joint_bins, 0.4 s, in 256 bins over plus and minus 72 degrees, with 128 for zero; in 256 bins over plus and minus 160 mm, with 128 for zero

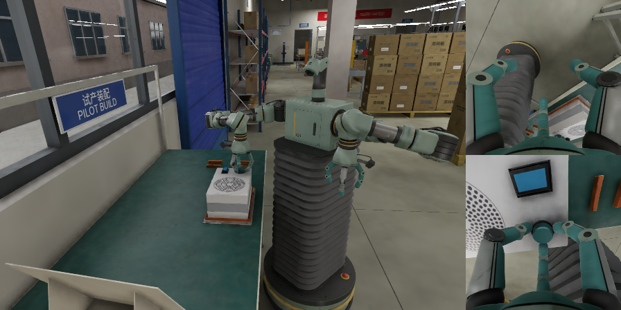R joints 84 38 -77 126 -133 125 38, 393 -150 970, 0 0 -100, -100 -8 0, 39, tips 0 -29 147, 24 13 147, -22 13 146. L joints 101 75 -80 132 -120 128 40, 326 347 1044, 0 -1 -100, 89 46 0, 93, tips 0 55 146, 47 -27 146, -47 -27 146. Torso joints 361. Base. Camera 1214 843 1545, -57 -73 -36, -78 62 -3

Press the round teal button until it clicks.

129 128 128 128 129 128 128 82 128 128 128 128 128 128 128 128 128 128 128 128 128 128 128 128 168 128 128 128 128 128 128 128 128 128 128 128 128 128
